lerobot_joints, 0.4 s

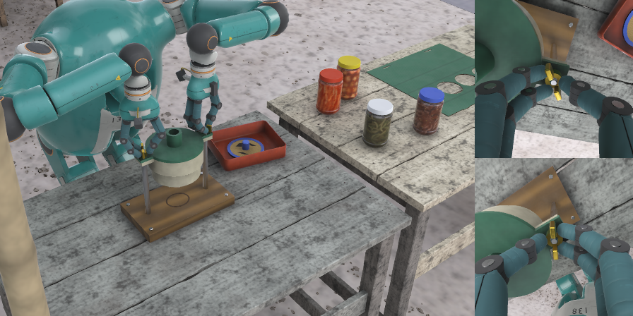R joints 106 70 -54 120 105 -103 -156, 417 -170 224, 0 -1 -100, -60 -80 0, 10, tips 0 -16 145, 12 12 146, -12 11 146. L joints 120 42 -66 100 102 -99 -1, 444 2 225, 0 0 -100, -5 100 0, 8, tips 0 14 145, 12 -14 147, -12 -8 146. Torso joints 397. Base. Camera 1465 -918 1110, -57 58 -58, 71 71 1
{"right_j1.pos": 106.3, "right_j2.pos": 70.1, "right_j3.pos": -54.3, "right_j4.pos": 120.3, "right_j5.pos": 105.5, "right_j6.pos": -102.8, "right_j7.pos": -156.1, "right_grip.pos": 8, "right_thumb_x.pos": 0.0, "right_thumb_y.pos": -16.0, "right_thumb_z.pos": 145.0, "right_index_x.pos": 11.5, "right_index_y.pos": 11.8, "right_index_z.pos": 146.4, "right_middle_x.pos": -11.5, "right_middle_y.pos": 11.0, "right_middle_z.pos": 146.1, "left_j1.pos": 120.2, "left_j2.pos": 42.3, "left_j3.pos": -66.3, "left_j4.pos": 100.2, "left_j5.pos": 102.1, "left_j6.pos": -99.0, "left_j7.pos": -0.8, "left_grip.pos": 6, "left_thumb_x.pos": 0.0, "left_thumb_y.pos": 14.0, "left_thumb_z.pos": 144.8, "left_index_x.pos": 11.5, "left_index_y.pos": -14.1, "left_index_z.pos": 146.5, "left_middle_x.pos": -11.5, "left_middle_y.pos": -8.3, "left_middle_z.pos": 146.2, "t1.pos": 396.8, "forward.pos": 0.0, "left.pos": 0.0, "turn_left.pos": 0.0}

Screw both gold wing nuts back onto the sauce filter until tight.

{"right_j1.pos": 108.7, "right_j2.pos": 71.0, "right_j3.pos": -57.1, "right_j4.pos": 120.4, "right_j5.pos": 106.3, "right_j6.pos": -101.2, "right_j7.pos": -141.3, "right_grip.pos": 0, "right_thumb_x.pos": 0.0, "right_thumb_y.pos": 6.9, "right_thumb_z.pos": 133.8, "right_index_x.pos": 11.5, "right_index_y.pos": -5.8, "right_index_z.pos": 138.3, "right_middle_x.pos": -11.5, "right_middle_y.pos": -5.5, "right_middle_z.pos": 137.9, "left_j1.pos": 119.5, "left_j2.pos": 41.9, "left_j3.pos": -65.0, "left_j4.pos": 99.9, "left_j5.pos": 101.7, "left_j6.pos": -100.3, "left_j7.pos": -17.1, "left_grip.pos": 0, "left_thumb_x.pos": 0.0, "left_thumb_y.pos": -9.4, "left_thumb_z.pos": 132.5, "left_index_x.pos": 11.5, "left_index_y.pos": 6.5, "left_index_z.pos": 137.7, "left_middle_x.pos": -11.5, "left_middle_y.pos": 8.6, "left_middle_z.pos": 137.2, "t1.pos": 395.8, "forward.pos": 0.0, "left.pos": 0.1, "turn_left.pos": 0.0}
